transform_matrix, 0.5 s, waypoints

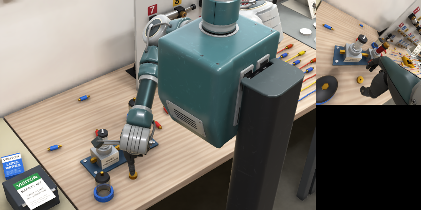R 310 22 64, 0 -1 -100, 73 -68 0, 56, tips 15 11 124, 24 82 125, 6 82 125, -10 41 66, -21 39 60. Base. Camera -480 708 1136, 55 -55 -63, -71 -71 1
matrix: 0.682 0.732 -0.002 0.310 0.732 -0.682 -0.008 0.022 -0.007 0.004 -1.000 0.064; gripper: 0.056; thumb: 0.015 0.011 0.124; index: 0.024 0.082 0.125; middle: 0.006 0.082 0.125; ring: -0.010 0.041 0.066; little: -0.021 0.039 0.060
base: 0.000 0.000 0.000

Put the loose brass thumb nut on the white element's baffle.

matrix: 0.681 0.732 -0.002 0.310 0.732 -0.681 -0.007 0.022 -0.007 0.003 -1.000 0.055
